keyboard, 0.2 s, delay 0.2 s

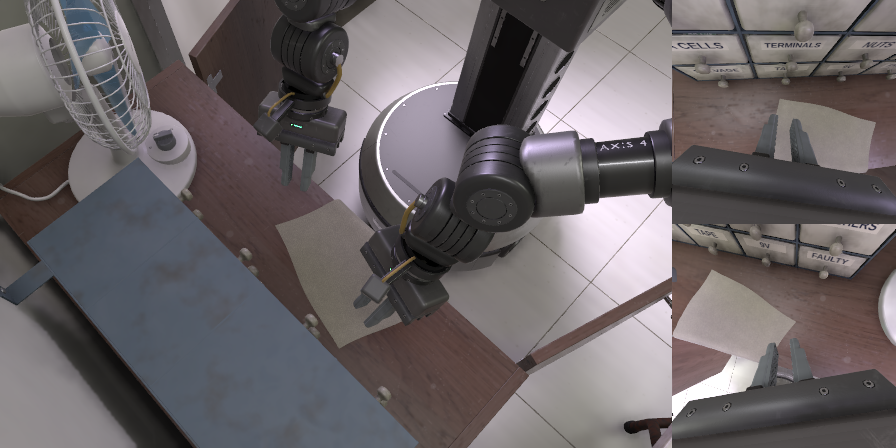R -69 748 407, -14 91 -39, -95 -1 31, 18. L 32 755 212, -42 88 -23, -48 0 88, 19. Camera 1642, -1 91 41, 100 2 0

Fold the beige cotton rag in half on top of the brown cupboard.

R> f3 s2 k1 L> a2
